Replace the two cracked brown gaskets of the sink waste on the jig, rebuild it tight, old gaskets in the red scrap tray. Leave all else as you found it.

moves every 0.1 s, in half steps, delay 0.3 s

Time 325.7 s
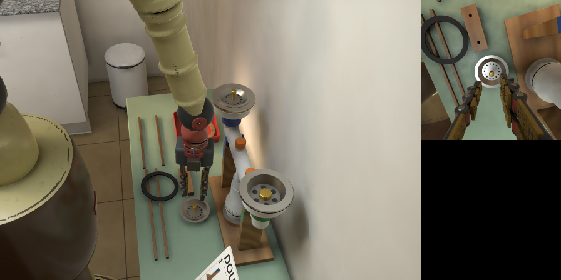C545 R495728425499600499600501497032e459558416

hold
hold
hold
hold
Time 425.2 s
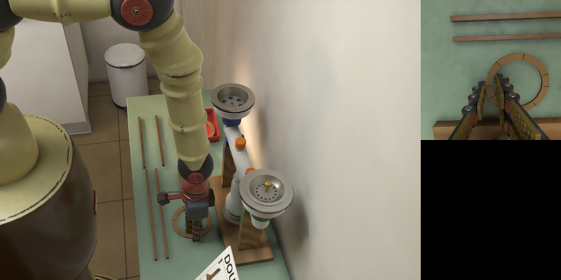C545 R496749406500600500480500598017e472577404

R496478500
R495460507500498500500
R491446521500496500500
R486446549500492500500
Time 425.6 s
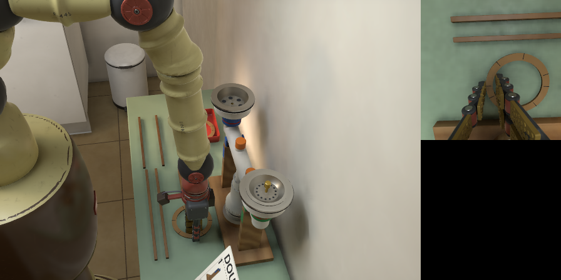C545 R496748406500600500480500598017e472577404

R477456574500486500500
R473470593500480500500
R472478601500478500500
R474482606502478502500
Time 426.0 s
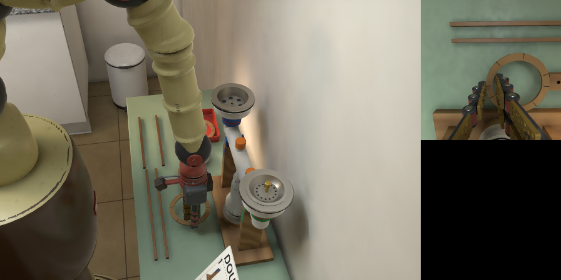C545 R494738412500600500476500597017e466569407

R476486606502478502500
R480488604502476500500
R484490605502476500500
R492490606504476500500
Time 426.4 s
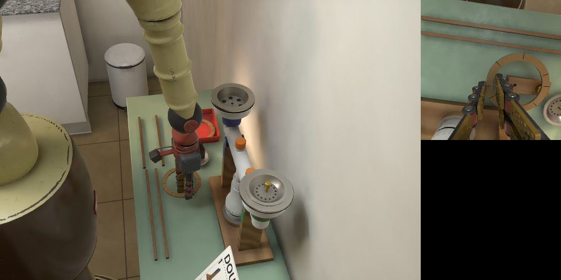C545 R489734434500600499462501592017e460565422

R499492609504476500500
R508496608502476502500
R518496607502476500500
R524494605502476500500
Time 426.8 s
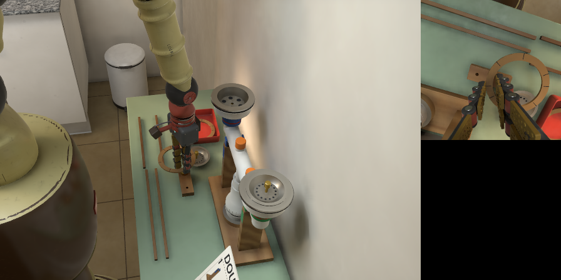C545 R486732456500600499447501585017e455564437

R528492604504476500500
R532488602504476500500
R537484599502476500500
R537484595502478500500
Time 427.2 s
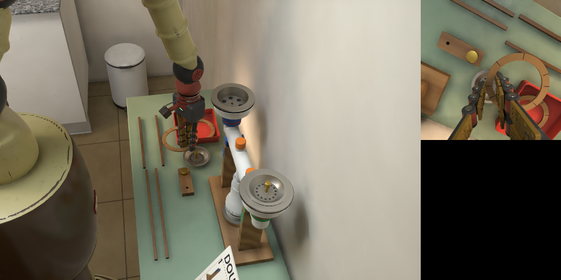C545 R490732478500600499433501574017e453568449

R534490585502482500500
R525504563502488498500
R515516540502492498500
R506522517
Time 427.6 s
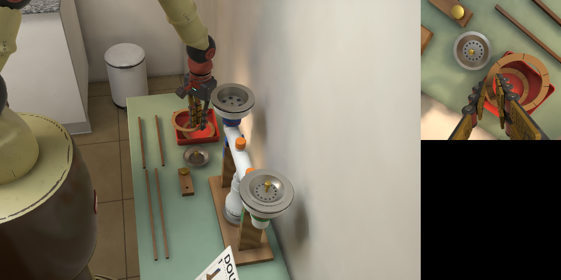C545 R497730499500600499422500563017e453573458

R502520504
R498510498
hold
hold
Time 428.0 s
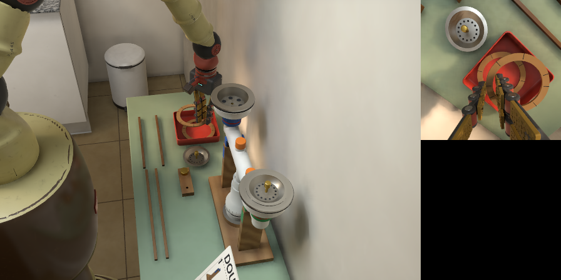C545 R500734507500600500419500559017e455579463

hold
hold
hold
hold
R498496496
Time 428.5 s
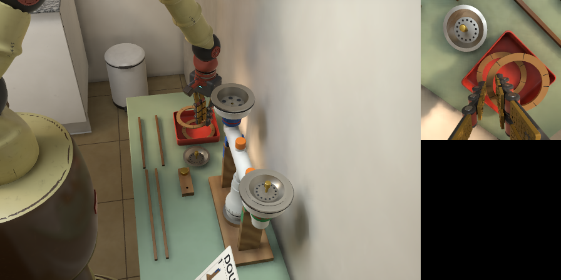C545 R500735507500600500419500559017e455580463

hold
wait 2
R498506498
R498518500
R498536500
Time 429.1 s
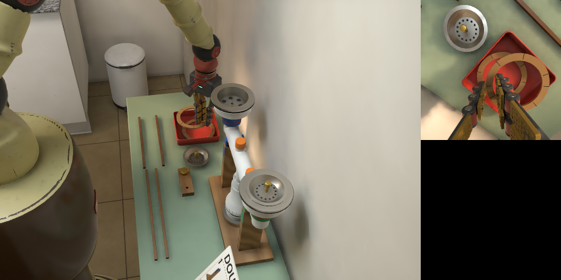C545 R500735506500600500419500559017e455580463

R500546500
R498542498
R498524498500500500510
R498508498500500500508
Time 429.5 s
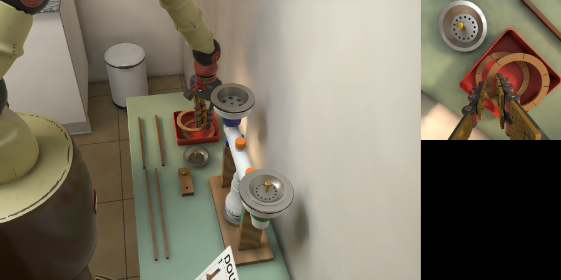C545 R500739507500600500419500559017e456583464

R496500496
R498496498502500498500
hold
hold
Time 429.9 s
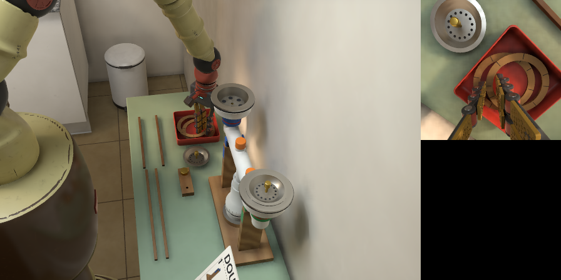C545 R500746507500600499419500559019e458589466

hold
hold
R498486498
R498474496500500500507
R498452496
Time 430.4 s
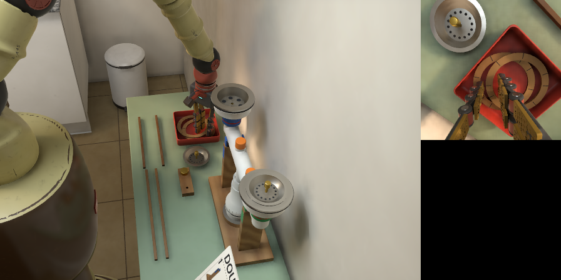C545 R500746507500600500419500559025e458589466

R495438491500498500500
R492436479500490500500
R485450458500482500500
R481466439500474502500
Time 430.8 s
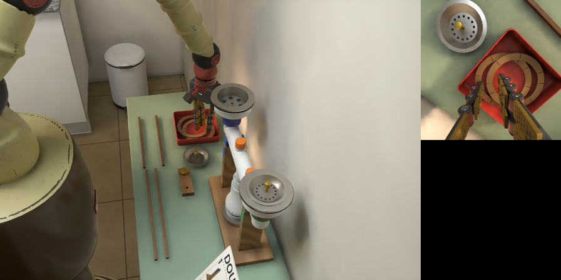C545 R500740507500600500419500559025e457585465

R476474427500468502500
R475478421500464500500
R471480418500462500500
R469482420498462500500
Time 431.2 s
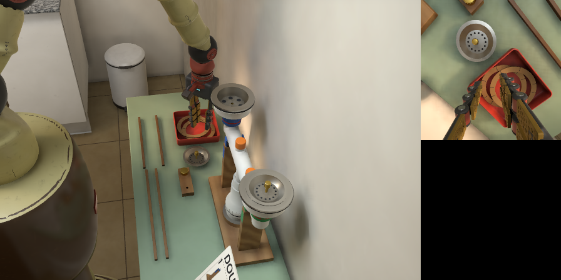C545 R497731498500600500411500546032e454575459

R469486420498462502500
R471488420498464500500
R471490420500464500500
R476492427500466500500
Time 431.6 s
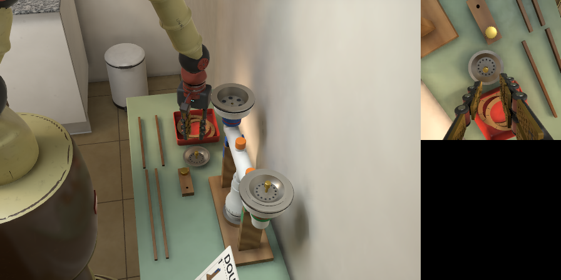C545 R492728483500600501403500524032e452567450

R482498433500470502500
R488514448498478502500
R492530465498486500500
R494534483
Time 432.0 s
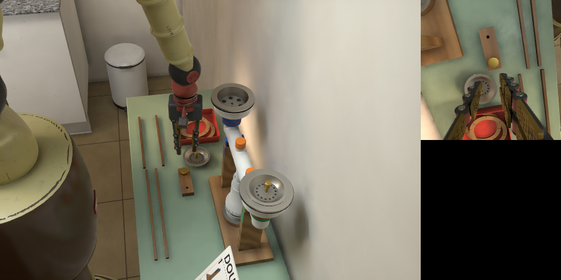C545 R487726466500600501400500496032e451561442

R497526494
R498510498500500500500
hold
hold
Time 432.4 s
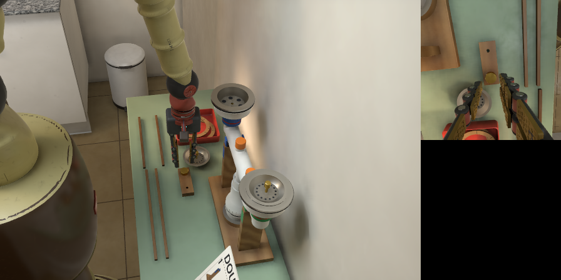C545 R486733460500600500401500487032e454564440

hold
hold
R500506500
R500518500
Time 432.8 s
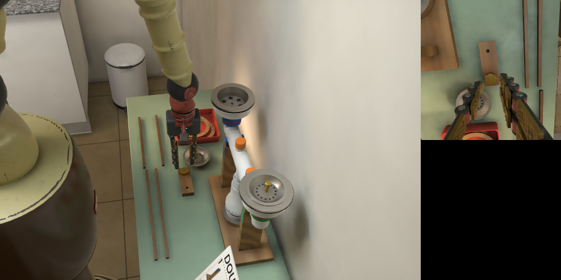C545 R485734460500600500401500487032e455566440

R498534498
R498542498
R496538496
R498522498
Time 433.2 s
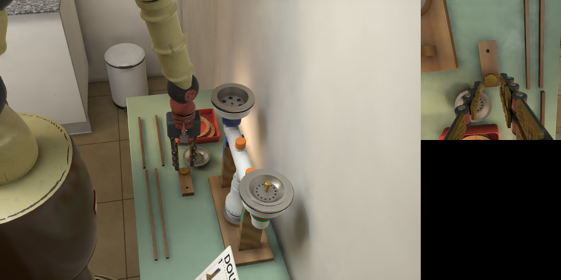C545 R486736460500600500401500487032e456568441

R498508498
hold
hold
R500496498500500500483
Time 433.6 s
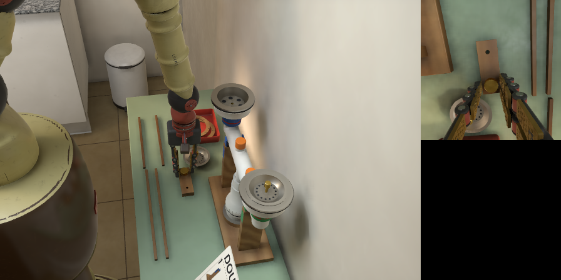C545 R486744460500600500401500487032e459574443

hold
hold
hold
hold
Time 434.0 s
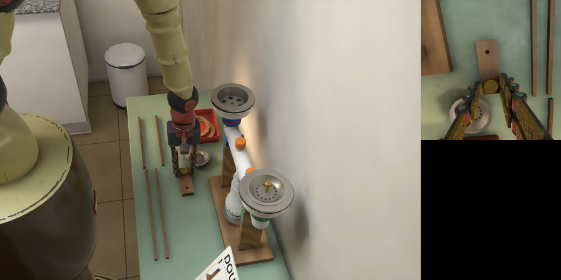C545 R486744460500600500401500487032e459574443

hold
hold
hold
hold
